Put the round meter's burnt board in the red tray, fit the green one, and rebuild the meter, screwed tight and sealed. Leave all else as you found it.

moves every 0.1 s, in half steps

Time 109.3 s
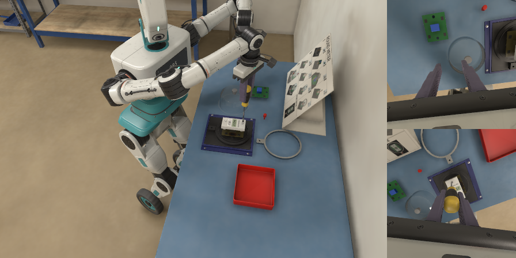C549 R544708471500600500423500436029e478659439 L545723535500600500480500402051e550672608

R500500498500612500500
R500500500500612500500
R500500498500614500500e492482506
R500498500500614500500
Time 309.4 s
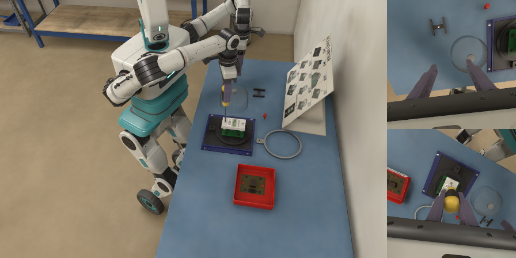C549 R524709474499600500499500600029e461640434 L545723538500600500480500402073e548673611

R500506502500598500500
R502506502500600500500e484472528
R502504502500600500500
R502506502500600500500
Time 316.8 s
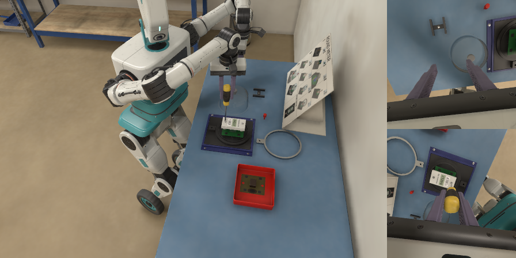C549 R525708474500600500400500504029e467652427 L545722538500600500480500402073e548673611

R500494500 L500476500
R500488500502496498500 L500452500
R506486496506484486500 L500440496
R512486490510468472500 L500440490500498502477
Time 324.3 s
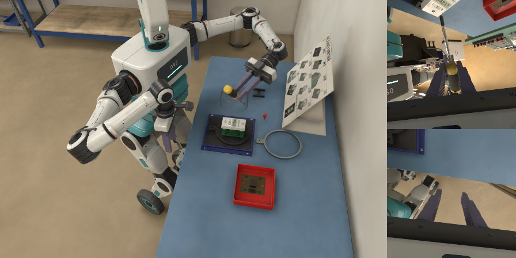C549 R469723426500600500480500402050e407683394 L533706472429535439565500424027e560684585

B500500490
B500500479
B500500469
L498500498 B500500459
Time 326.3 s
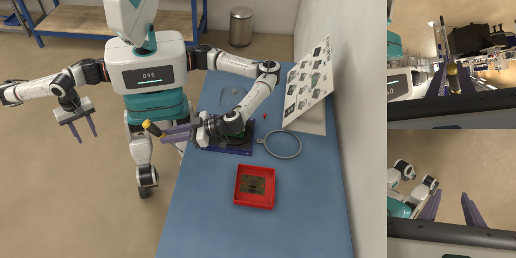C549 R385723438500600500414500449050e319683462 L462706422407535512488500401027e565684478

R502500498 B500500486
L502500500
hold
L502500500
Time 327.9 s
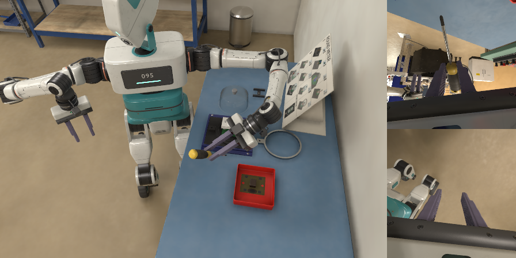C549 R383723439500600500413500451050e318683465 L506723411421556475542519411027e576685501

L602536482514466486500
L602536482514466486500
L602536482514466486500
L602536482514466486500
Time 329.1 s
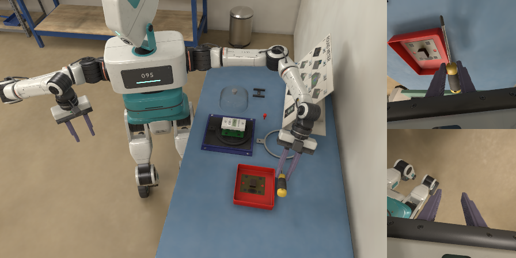C549 R383723439500600500413500451050e318683465 L575747401474586456595516475026e578685505

L604534486514466484500
L604534488514466486500
L604534490512466486500
L602534490512468484500e478496442
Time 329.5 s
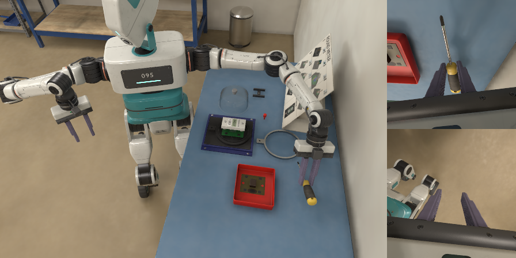C549 R383723439500600500413500451050e318683465 L599755398494592461600507501026e575684495

L588532490512472486500
L568528490508476488500
L538532496504486492500
L514530498
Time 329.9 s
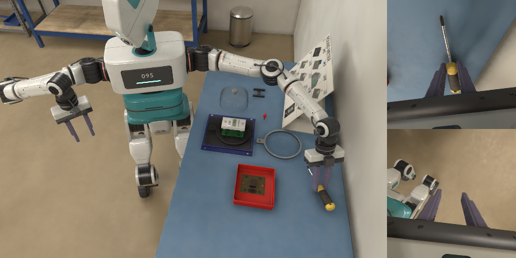C549 R383723439500600500413500451050e318683465 L611762397505594466599500516026e570686484

L502518498
hold
hold
L498500500500500500524
hold
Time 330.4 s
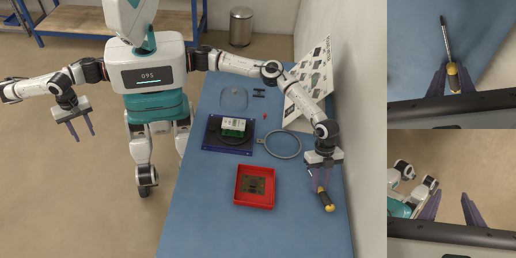C549 R383723439500600500413500451050e318683465 L611763397506594466599500516026e570687484

hold
hold
hold
hold
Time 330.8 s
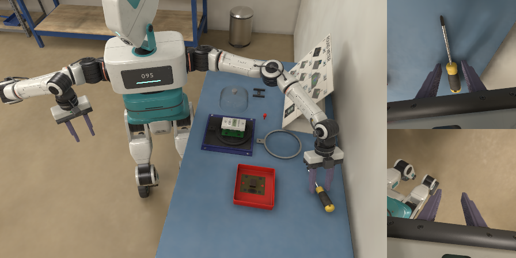C549 R383723439500600500413500451050e318683465 L611763397506594466599500516050e570687484

hold
hold
L500478500
L500452502
L494440506
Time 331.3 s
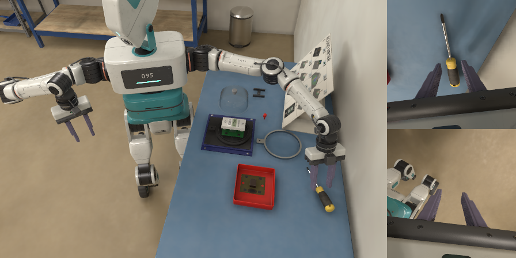C549 R383723439500600500413500451050e318683465 L611756397506594466599500516050e570685485

L484444512
L462466526502500502500
L442486542e528492576
L430496554500500500500e532508588
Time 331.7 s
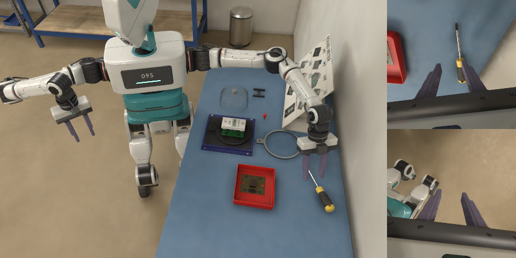C549 R383723439500600500413500451050e318683465 L601749404506594466599500516050e574681496

L422500558e526518586
L418502558e520530576
L418504560
L420504562
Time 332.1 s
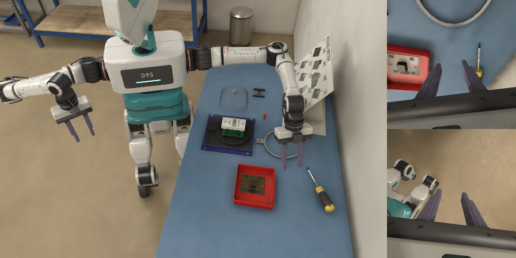C549 R383723439500600500413500451050e318682465 L583750417506594466599499516050e579686514

L418504560
L418504560
L422504558
L434504550
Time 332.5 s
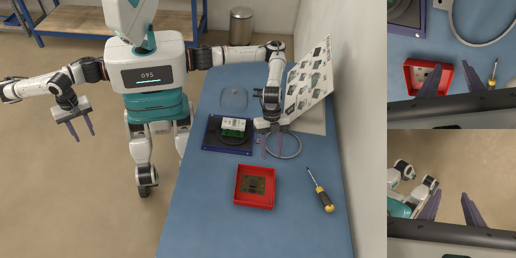C549 R383723439500600500413500451050e318682465 L566750430506594465599499516050e580692525

L450504538
L472504520
L490502508
hold
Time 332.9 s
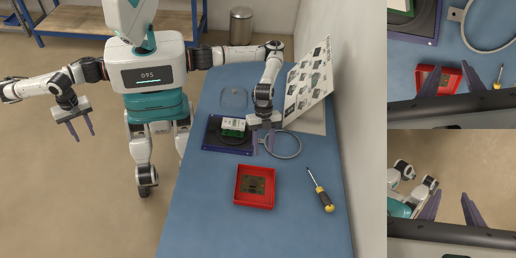C549 R383723439500600500413500451050e318682465 L561750434506594466599500516050e579694528

hold
hold
B500500504
B500500513
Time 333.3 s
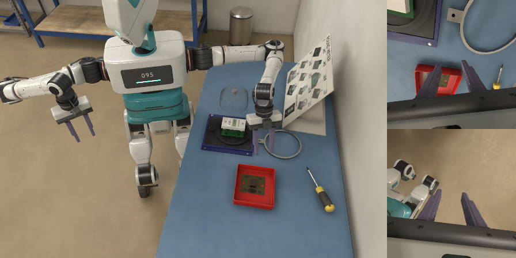C549 R384723439500600500413500450050e318682464 L562750435506594466599500517050e579693529

B500500524
R502500500 B500500535
L502502502 B500500544
B500500553
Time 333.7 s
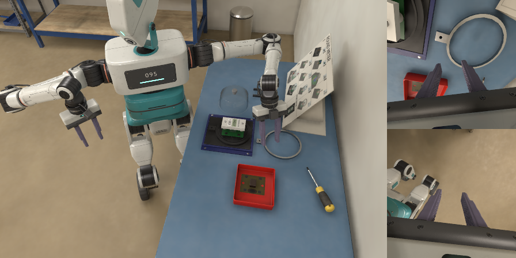C549 R395723433500600500420500440050e325682452 L572751450510594467596500528050e579694543

B500500560
R502500500 B500500566
B500500571
L502500502 B500500575
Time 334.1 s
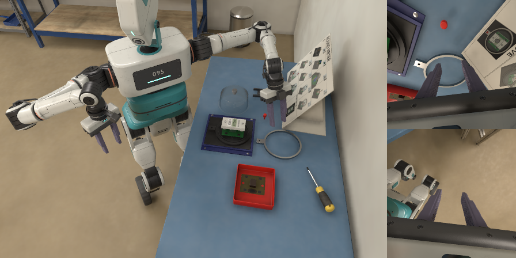C549 R416723425500600500434500425050e343682430 L585751479516594470588500547050e572694570

B500500578
B500500578
B500500577
B500500574
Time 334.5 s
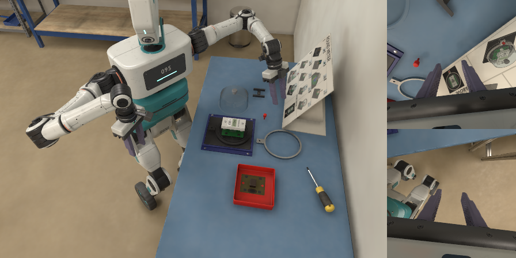C549 R441723422500600500454500411050e369682410 L592751515523594475574500567050e558694601

B500500570
B500500564
B500500557
L500500498 B500500549
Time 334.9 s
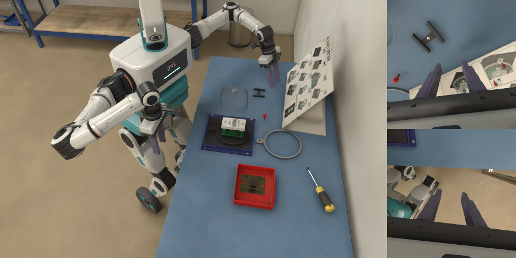C549 R461723424500600500471500404050e393682398 L592751544527594479560500580050e541694623

B500500541
L500500498 B500500531
R498500498 B500500520
B500500510
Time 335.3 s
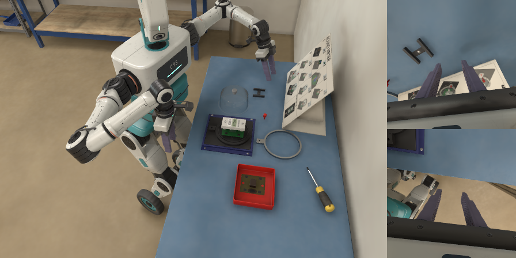C549 R469723426500600500480500402050e406682394 L590751557529594482553500585050e531694632

L500500496
L500500498
hold
hold
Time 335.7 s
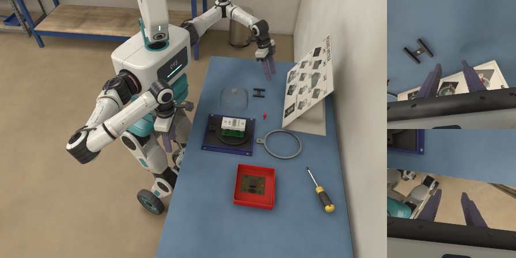C549 R469723426500600500480500402050e407682394 L590751557529594482553500585050e531693632

L486496490504522498500
L472490478508544498500
L460484470510560496500
L452482464512574496500
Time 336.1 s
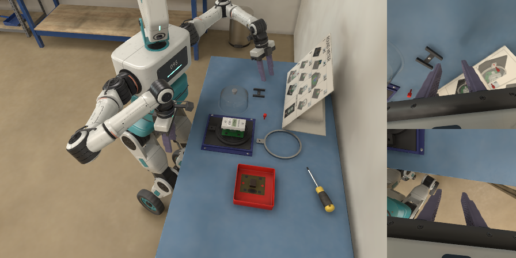C549 R469723426500600500480500402050e407682394 L583748552524595478580493560050e531693632

L448484462512578496500
L448484462512578496500
L448482464514578496500
L448482466514578496500
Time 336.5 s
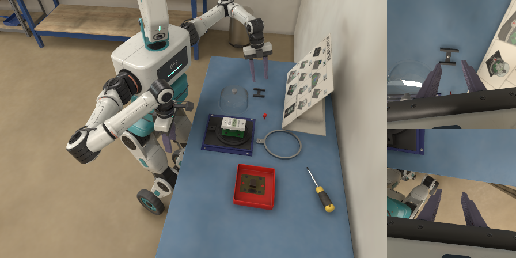C549 R469723426500600500480500402050e407682394 L571744543514596477599487503050e535690629

L450484468512578496500
L454486470512578496500
L450484466512578496500e530468466
L446482464512576496500e530460464
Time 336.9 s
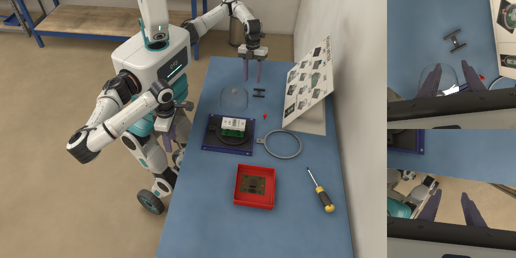C549 R469723426500600500480500402050e407682394 L560741536504598481583486445050e541685623

L448482466512576494500
L452486470514578496500
L452488470514578496500
L450486466512578496500
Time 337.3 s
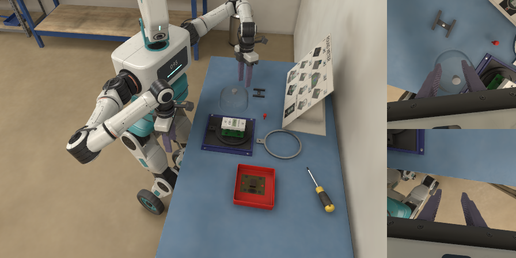C549 R469723426500600500480500402050e407682394 L549737529500600490537491407050e548677612

L450490468512578496500e528464438
L456496470512574496500e524466436
L464506476510560498500e520478444
L472514482508544498500e516490458
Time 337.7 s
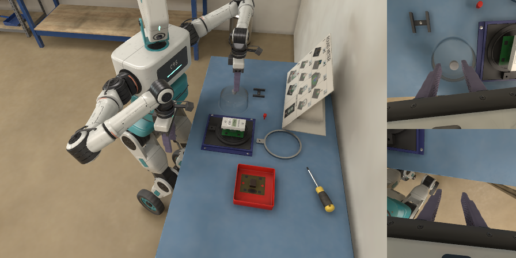C549 R469723426500600500480500402050e407682394 L540737523500600500486500401050e553670599

L486510490502524498500e506494478
L496504496500506500500
hold
hold
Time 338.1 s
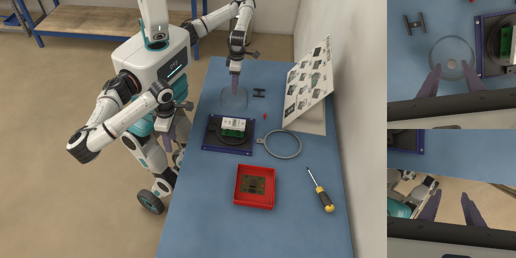C549 R469723426500600500480500402050e407682394 L539738522500600500480500402050e554670596

L500514500
L500528500
L500532500
L500526500
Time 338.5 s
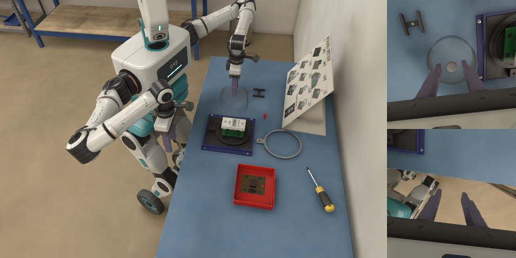C549 R469723426500600500480500402050e407682394 L539744522500600500480500402050e555672595

L498514500
hold
L500500500
L500500500500500500460
L500500500500500500460
L500500500500500500460
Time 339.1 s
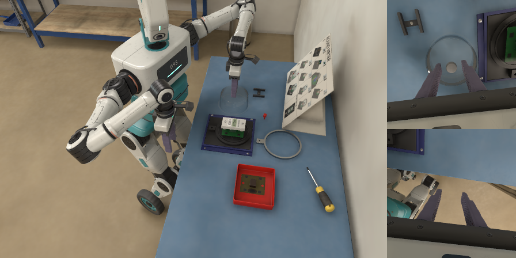C549 R469723426500600500480500402050e407682394 L539745522500600500480500402050e555672595

hold
L500500500500500500468
hold
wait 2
L500476498
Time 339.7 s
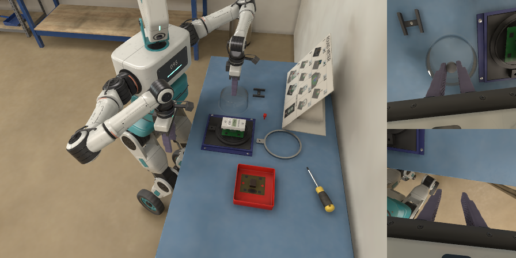C549 R469723426500600500480500402050e407682394 L539745522500600500480500402025e555672595

L500450494
L498436474
L496434452
L494436432e502452432
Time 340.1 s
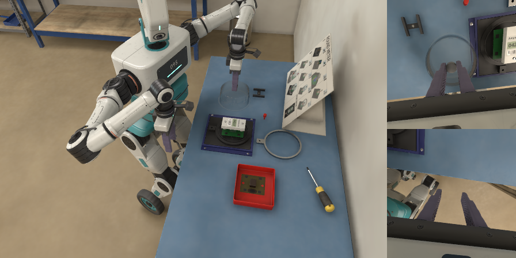C549 R469723426500600500480500402050e407682394 L538732517500600500480500402025e555667590

L492438420e498450420
L490446410e494458412
L490456404e492468408
L490470400e488478404
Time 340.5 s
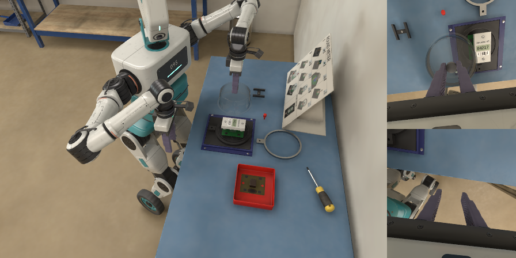C549 R469723426500600500480500402050e407682394 L536720497500600501480501402025e554657570

L490482398e484484404
L490490404
L492496416
L496514442
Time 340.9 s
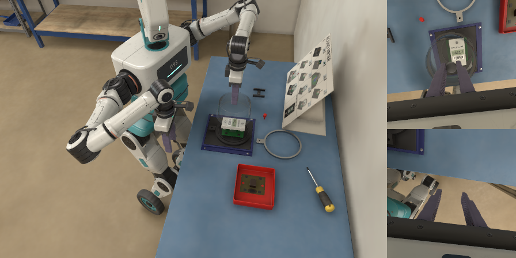C549 R469723426500600500480500402050e407682394 L534718477500600501480501402025e550655549

L498532470
L500540490
L500542498
L502542500
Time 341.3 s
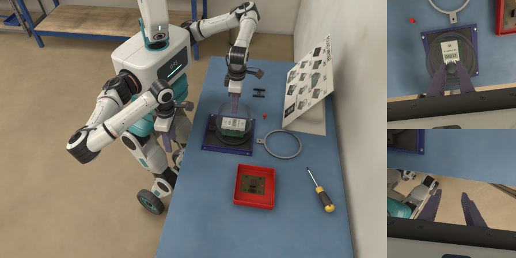C549 R469723426500600500480500402050e407682394 L533726473500600500480500402025e551659546

L502542500
L500540502e506512500
L500536500e504508500
L500520500
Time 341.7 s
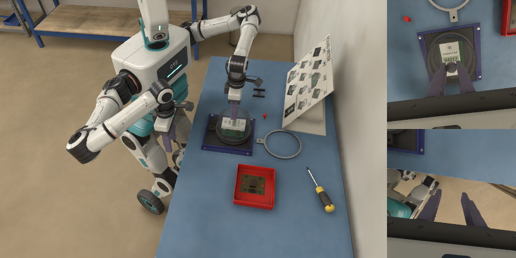C549 R469723426500600500480500402050e407682394 L534735473500600500480500402025e552662545

hold
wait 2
L500500500
L500502500
L500506500
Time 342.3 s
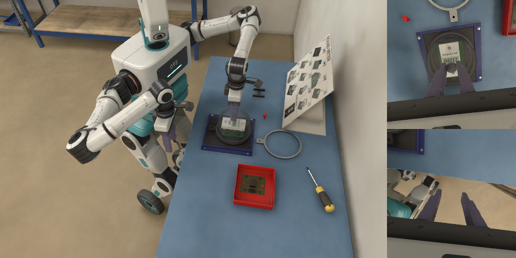C549 R469723426500600500480500402050e407682394 L533736473500600500480500402025e552662545

L500506500
L500506500
L500508500
L500508500
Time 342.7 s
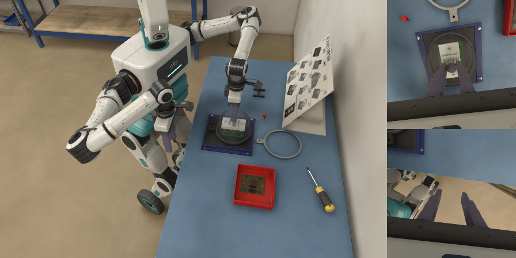C549 R469723426500600500480500402050e407682394 L534738473500600500480500402025e553663545

L500506500
hold
hold
L500502500500500500524
hold
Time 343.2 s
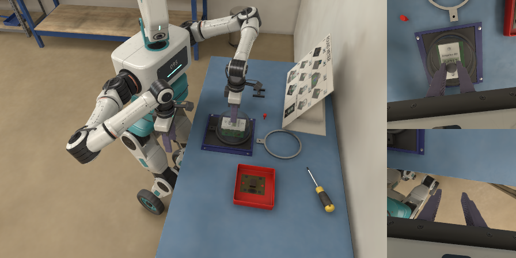C549 R469723426500600500480500402050e407682394 L534738473500600500480500402025e553663545

hold
hold
hold
hold
L504480500
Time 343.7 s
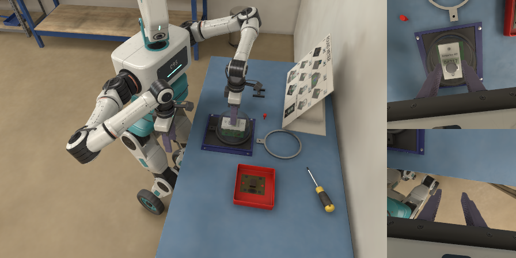C549 R469723426500600500480500402050e407682394 L534739472500600500480500402049e553664545

L514464496
L538478484
L562502472
L576520466
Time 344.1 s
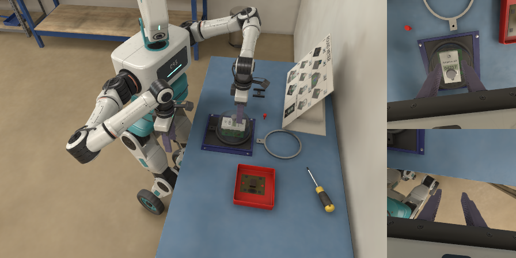C549 R469723426500600500480500402050e407682394 L541735469500600500480500402049e552664543

L578530468
L568548472
L558564476
L544576480
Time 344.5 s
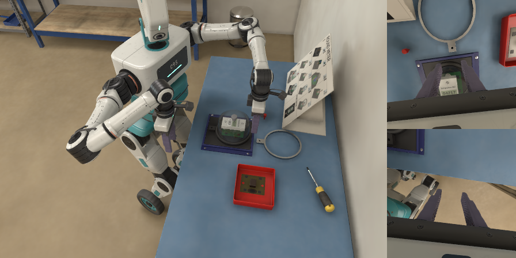C549 R469723426500600500480500402050e407682394 L556745463499600501480501402049e553673537

L534578486e502540486
L524566490e500530490
L516546492
L508524496
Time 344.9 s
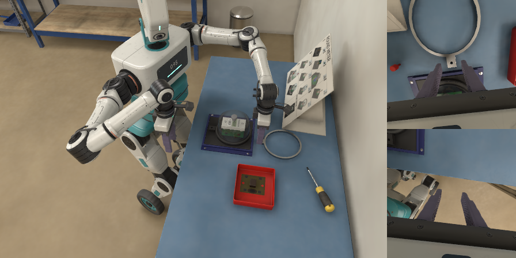C549 R469723426500600500480500402050e407682394 L562759460499600500480500402049e553680534

hold
hold
hold
L500516500500498500500
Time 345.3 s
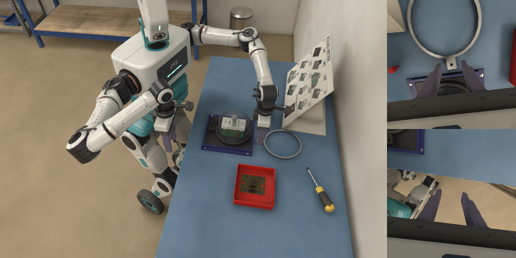C549 R469723426500600500480500402050e407682394 L562760460500600500480500402049e553681534

L500528500500498500460
L500522500500498500460
L500508500500500500460
L498500500498500500460
